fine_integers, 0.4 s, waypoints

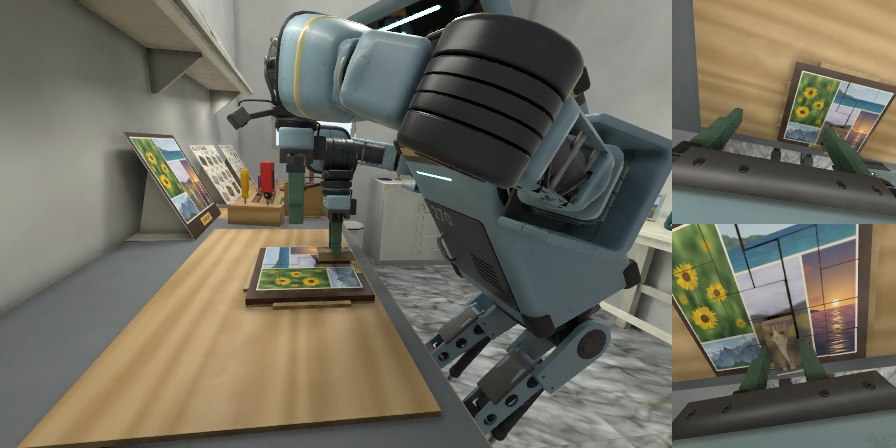R 389 -9 64, 0 10 -100, -1 -100 -10, 38. L 481 160 191, 0 1 -100, 0 -100 -1, 110. Base. Camera 488 651 291, -15 -96 -25, -99 14 4
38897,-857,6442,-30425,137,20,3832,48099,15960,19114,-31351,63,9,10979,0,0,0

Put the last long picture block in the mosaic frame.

39304,-1248,5545,-30143,118,6,3051,48100,15965,19113,-31348,66,12,10979,0,-9,0
